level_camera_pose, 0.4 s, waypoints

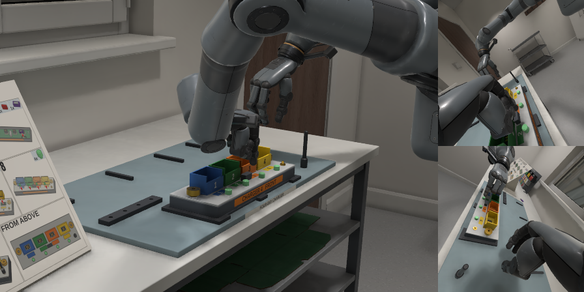R 130 356 1609, 0 100 -1, -83 -1 -55, 26, tips 17 26 123, 25 68 125, 6 68 124, -13 40 67. L 73 384 1359, 21 94 29, -39 35 -85, 0, tips 24 -44 80, 24 -48 124, 6 -44 75, -13 -40 67. Base. Camera 476, 1 26 97, 100 -4 0
R533589652500600499417499445026t500500500i500500500m500500500r500500500 L518596590521594529461535415000t500500500i500500500m500500500r500500500 B500500500

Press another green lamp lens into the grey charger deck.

Rm500501500 L514599583521594529461535415000i500501500
